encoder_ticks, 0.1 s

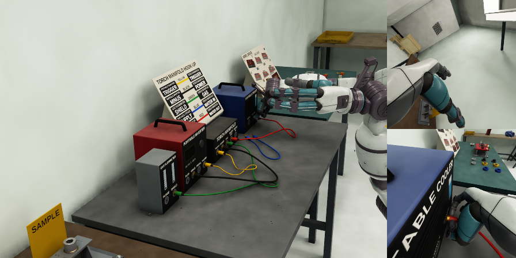R joints 51 53 -29 60 25 -73 119, 743 -804 34, 47 -1 -88, -36 -92 -18, 2, tips 24 41 133, 33 69 136, 9 56 78. L joints 45 -3 20 133 -2 -66 80, 689 377 550, 95 -31 10, -31 -95 -2, 119, tips 21 14 152, 30 -130 154, 6 -130 154. Torso joints 536. Base. Camera 771 1508 881, 13 -92 -36, -99 -12 -4
2629,2657,1723,2726,2334,1216,3401,2,24,41,133,33,69,136,9,56,78,2564,2010,2281,3558,2028,1299,2956,119,21,14,152,30,-130,154,6,-130,154,536,0,0,2048

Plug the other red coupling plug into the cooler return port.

2613,2670,1727,2745,2348,1225,3377,2,24,40,133,34,70,136,9,56,78,2561,2010,2281,3558,2028,1300,2956,119,21,13,152,30,-130,154,6,-130,154,537,1,0,2049
